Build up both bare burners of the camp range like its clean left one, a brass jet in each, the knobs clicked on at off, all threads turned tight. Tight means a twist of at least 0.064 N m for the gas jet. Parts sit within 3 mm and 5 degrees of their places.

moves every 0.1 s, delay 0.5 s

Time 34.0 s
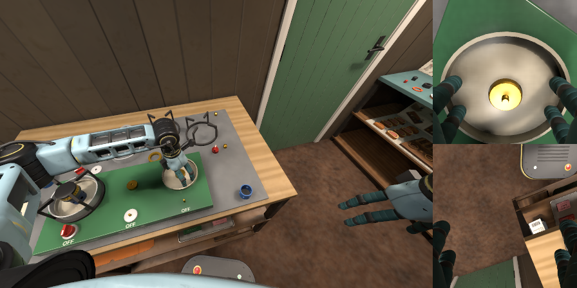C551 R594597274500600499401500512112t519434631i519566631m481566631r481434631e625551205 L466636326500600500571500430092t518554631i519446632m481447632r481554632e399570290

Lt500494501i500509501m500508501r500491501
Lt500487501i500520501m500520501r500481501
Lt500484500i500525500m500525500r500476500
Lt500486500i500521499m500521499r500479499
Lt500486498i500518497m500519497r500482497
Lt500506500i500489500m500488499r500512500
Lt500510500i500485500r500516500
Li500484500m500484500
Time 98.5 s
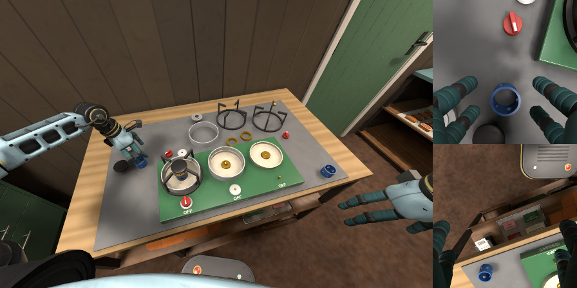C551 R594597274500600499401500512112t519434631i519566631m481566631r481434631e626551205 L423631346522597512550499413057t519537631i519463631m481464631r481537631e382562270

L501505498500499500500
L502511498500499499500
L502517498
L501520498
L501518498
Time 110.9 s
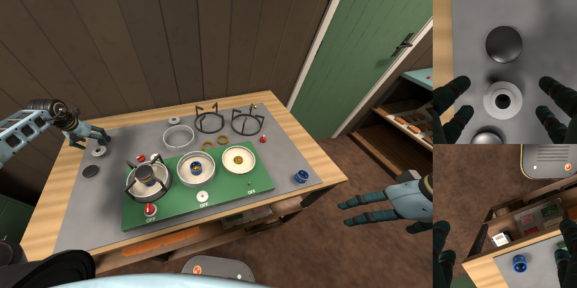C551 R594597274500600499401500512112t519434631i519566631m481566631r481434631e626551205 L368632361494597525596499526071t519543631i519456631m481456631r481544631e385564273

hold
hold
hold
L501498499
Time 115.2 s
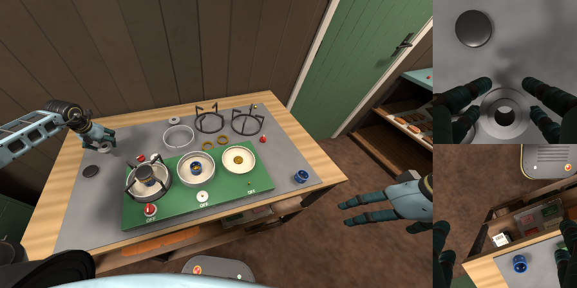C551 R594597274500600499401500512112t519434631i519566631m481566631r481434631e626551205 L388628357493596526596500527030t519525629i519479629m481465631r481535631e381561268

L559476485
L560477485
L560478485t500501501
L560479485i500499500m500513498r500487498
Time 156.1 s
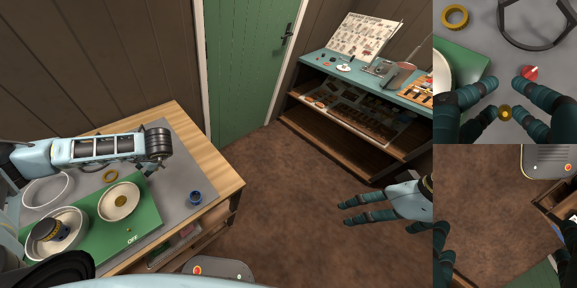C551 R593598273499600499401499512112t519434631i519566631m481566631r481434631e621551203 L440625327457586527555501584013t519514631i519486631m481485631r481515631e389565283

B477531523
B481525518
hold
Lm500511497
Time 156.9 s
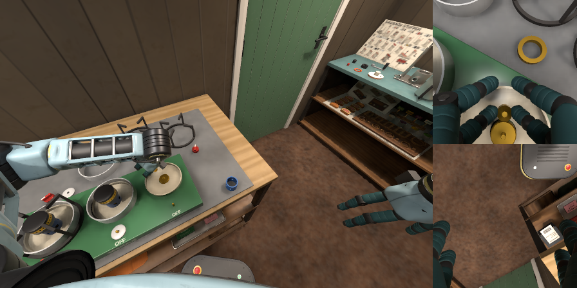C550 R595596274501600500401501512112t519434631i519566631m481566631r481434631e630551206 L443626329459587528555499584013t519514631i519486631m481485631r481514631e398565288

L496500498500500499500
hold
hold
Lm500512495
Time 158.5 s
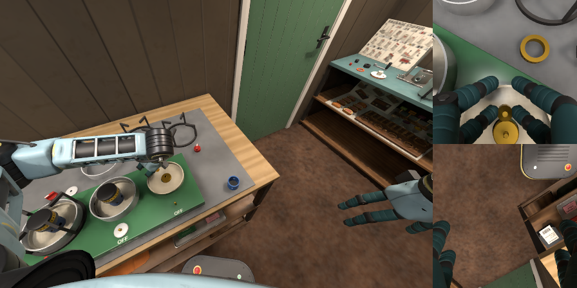C551 R594597274500600499401500512112t519434631i519566631m481566631r481434631e626551205 L444626327458587527555500584013t519514631i519486631m481486631r481515631e396566288

L500508498m500512495
L500507499
Lr500488495
hold
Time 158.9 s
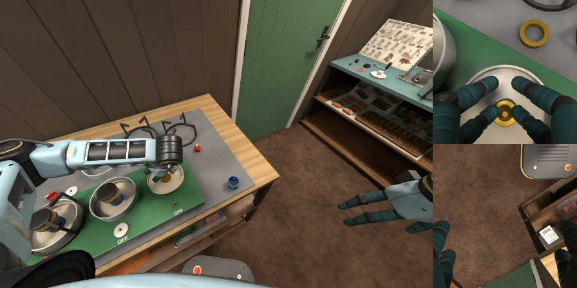C551 R594597274500600499401500512112t519434631i519566631m481566631r481434631e625551205 L450628324458586528555500584013t519514631i519486631m481486631r481515631e400569291

hold
Lt500507500i500493500m500505496r500496497
Lm500503496r500497497
Lm500502496r500498497
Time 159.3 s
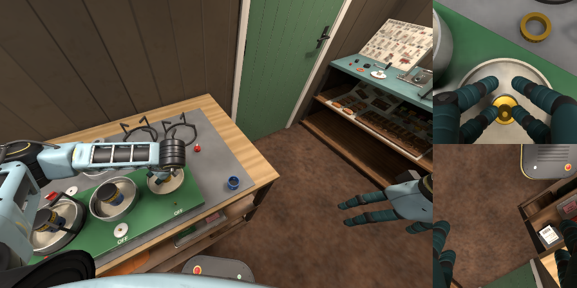C551 R594597274500600499401500512112t519434631i519566631m481566631r481434631e626551205 L450631323458586527555500584013t519514631i519486631m481486631r481514631e400570291

Lm500502497r500499498
Lm500501499r500500499
Lm500500499r500501500
L500501498499488497500m500499500r500501500
L501503496497467493500m500498501r500502500
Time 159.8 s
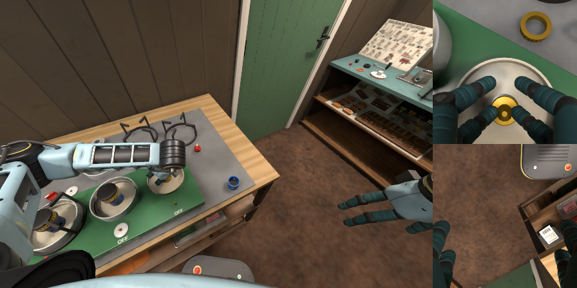C551 R594597274500600499401500512112t519434631i519566631m481566631r481434631e626551205 L450631323458587527555500584024t519520631i519480631m481484630r481515630e400570291

L502504496496448489500r500503501
L504504496497439487500m500496502r500504502
L505503498500437486500m500497502
L505503499503437486500
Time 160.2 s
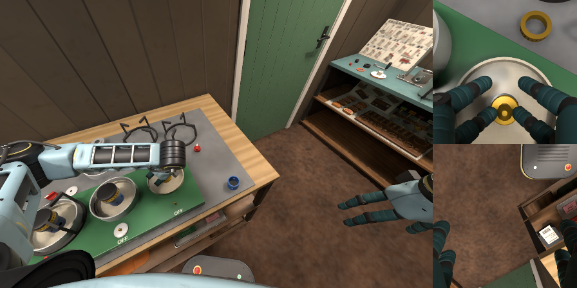C551 R594597274500600499401500512112t519434631i519566631m481566631r481434631e625551205 L450631323458587526552500585026t519521631i519479631m481484628r481516629e400570291

L504502502506436487500e489503489
L503502504508436488500
L501501506510436490500
L499500507512436492500
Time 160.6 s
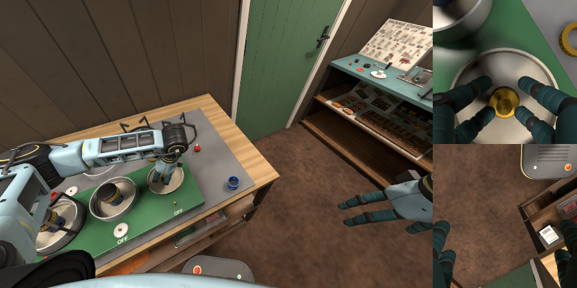C551 R594597274500600499401500512112t519434631i519566631m481566631r481434631e625551205 L452633321465593495486500599027t519521631i519479631m481480630r481520631e403574291

L495499507513436495500t500495500i500506500m500505500r500495500
L493498507514436497500
L493499505512448499500t500495500i500506500r500495500
L495499503507469500500t500498499i500504499m500503499r500497499
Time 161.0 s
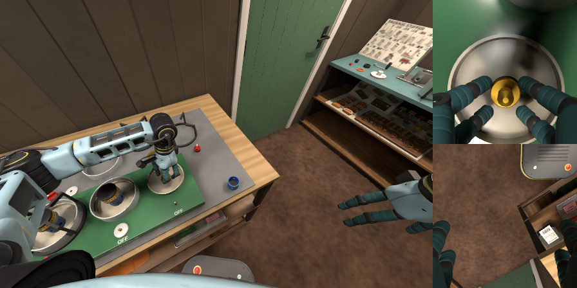C551 R594597274500600499401500512112t519434631i519566631m481566631r481434631e625551205 L454634323491599485414500551027t519521631i519479631m481479631r481521631e398575286

L500499501503501500500t500494498i500509497m500508497r500492497
L505500500501533500500t500491497i500514494m500513495r500487495
L509500499500556500500t500490496i500516493m500514494r500486494
L510499497500566500500t500490496i500515494m500510496r500490496
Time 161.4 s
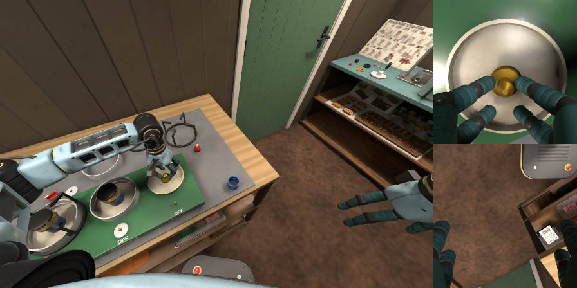C551 R594597274500600499401500512112t519434631i519566631m481566631r481434631e626551205 L453634326500600497401500488017t519517631i519484631m481483631r481517631e392575280

L510499495500569500500t500491497i500514494m500505498
L509499493500569499500i500513495m500504499r500496499
L507499491500569499500e500493504
L506499489500569499500t500492497i500512495m500503499r500497499
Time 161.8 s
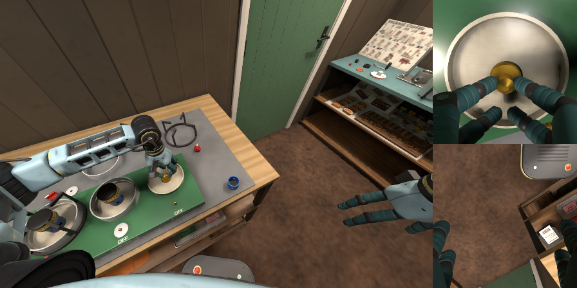C551 R594597274500600499401500512112t519434631i519566631m481566631r481434631e626551205 L454634326500600500401500512013t519515630i519486631m481493627r481507627e393575280

L504499488501569500500t500493498i500511496m500502499r500498499
L501499488501569500500t500494498i500510497m500501500r500499500
L499499488501569500500i500509497m500501500
L497500489500569500500t499495498i500508497m500499500r500501500
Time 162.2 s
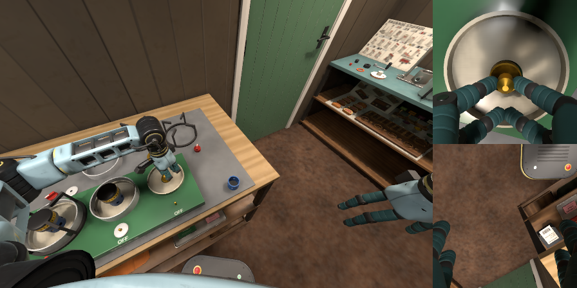C551 R594597274500600499401500512112t519434631i519566631m481566631r481434631e626551205 L457634324501600500444501583013t519515630i519486631m481493628r481506628e393574282

L495500489500569500500i500507497m500499500r500501500
L493500491500569500500t499496499m500498501r500502501
L491499492500569500500r500501500
L490499494500569500500t500495499i500509497m500501500r500499500
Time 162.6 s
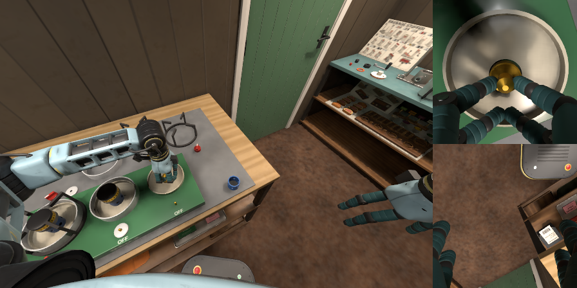C551 R594597274500600499401500512112t519434631i519566631m481566631r481434631e626551205 L458634320500600500535500593013t519515631i519486631m481493628r481507628e392571281

L489499497500569500500
L489500499500569500500e493490495
L489500502500569500500t500497499i500507498m500499500r500501500
L490500504501569500500t500498499i500506498m500497501r500503501
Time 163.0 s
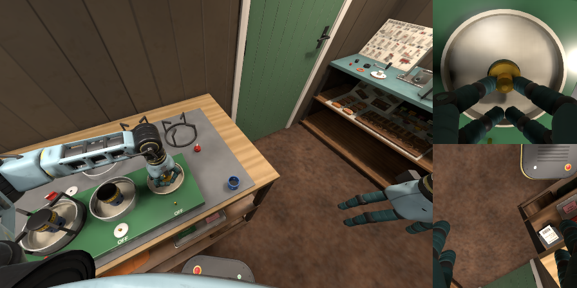C551 R594597274500600499401500512112t519434631i519566631m481566631r481434631e626551205 L455634317500600500590500545014t519515631i519485631m481491629r481508629e390569279

L491500506501569499500t500499499i500505498m500496501r500504501
L493500507500569499500t500499500i500504499
L495499509500569500500i500506498m500499500r500501500
L497499510500569500500t500495499i500510497m500504499r500496499
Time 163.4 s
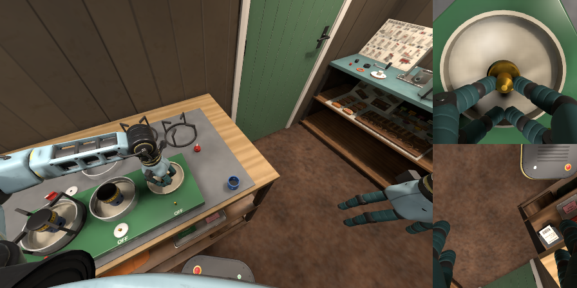C551 R594597274500600499401500512112t519434631i519566631m481566631r481434631e626551205 L452634317500600500592500462013t519514631i519485631m481492629r481508629e387566278

L500500510501569500500i500512496m500505498r500495498
L502500510501569500500t500494498i500511496
L503500507501557500500t500496498i500508497m500501500r500499500
L502499504501534500500t500497499i500506498m500498501r500502501
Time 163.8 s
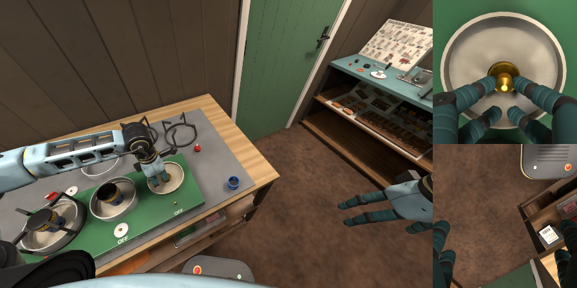C551 R594597274500600499401500512112t519434631i519566631m481566631r481434631e626551205 L449634320501600499532499405015t519515631i519484631m481489629r481511629e387565277

Li500505499m500497502r500503502
L500499499500503500500t500498500r500503502
Li501504499m500497501r500503501
hold
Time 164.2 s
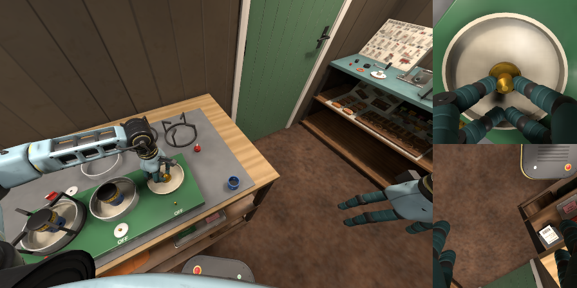C551 R594597274500600499401500512112t519434631i519566631m481566631r481434631e626551205 L449634324501600500453500412013t519515631i519485631m481492628r481507628e388565279

L500500499t500499500i500502499m500499500r500501500
Lt500500499i500501500m500501500r500499500
L499500497500487500500t500502500i500498500m500499500r500501500e499497500
L497500494500465500500t500504500i500496500m500497500r500503500
L497500491500445500500t500506500i500494499m500492500r500508500
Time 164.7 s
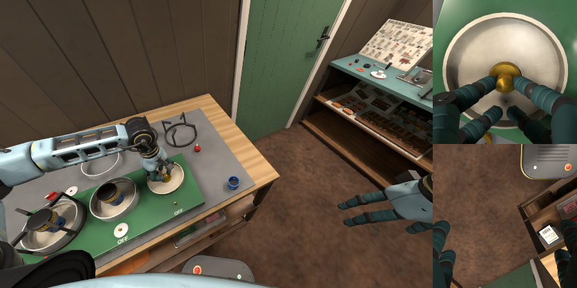C551 R594597274500600499401500512112t519434631i519566631m481566631r481434631e626551205 L449634324500600500443500418014t519515631i519485632m481489630r481511630e389565280

L498499489500434500500t500504500m500492501r500508501
L500499488500431500500i500497500r500507501
L502500488500431500500i500499500m500496501
L504500489500431500500
L506500490499431500500
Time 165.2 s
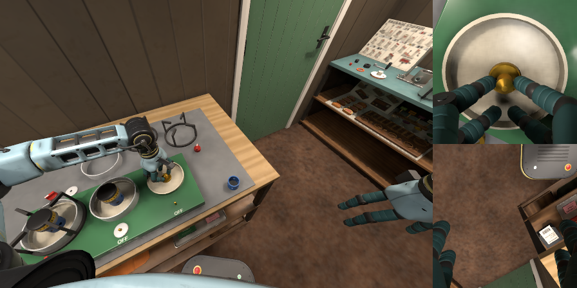C551 R594597274500600499401500512112t519434631i519566631m481566631r481434631e625551205 L449634323500600500474500403022t519519631i519481632m481486630r481514630e388564279

L508499492499431500500i500501500r500501500e503502503
L510499495500431500500
L511499497500431500500
L511500499500431500500
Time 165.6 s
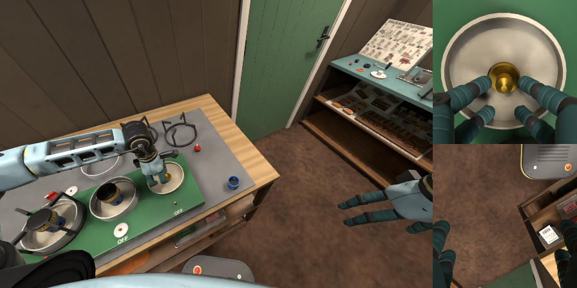C551 R594597274500600499401500512112t519434631i519566631m481566631r481434631e626551205 L449634319500600500546500411027t519521631i519478631m481480631r481520631e387565277

L510500501500431500500
L510500503500431500500
L509500505500431500500
L507500507500431500500
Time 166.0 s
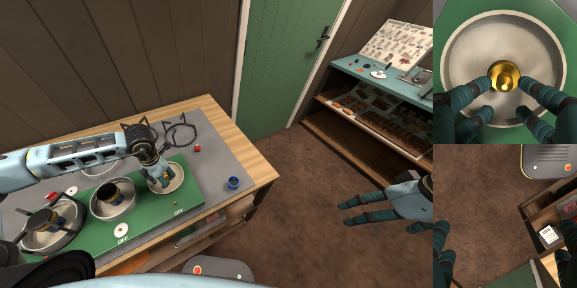C551 R594597274500600499401500512112t519434631i519566631m481566631r481434631e626551205 L452634317500600500597500477026t519521631i519479631m481479631r481521631e388567278

L505499508500431500500e507505507
L503499509500431500500
L501499510500431500500
L499500510500431500500
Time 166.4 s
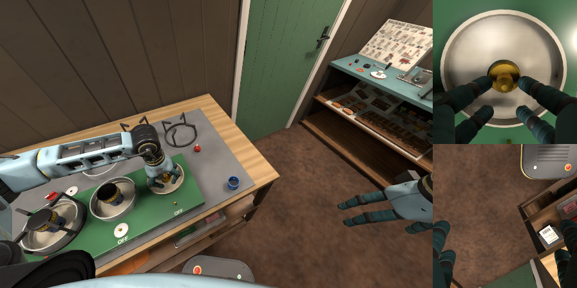C551 R594597274500600499401500512112t519434631i519566631m481566631r481434631e626551205 L456634318500600500582500558026t519521631i519479631m481479631r481521631e390570280

L496500510500431500500
L494500508500431500500
L492499507500431500500
L491500505500431500500
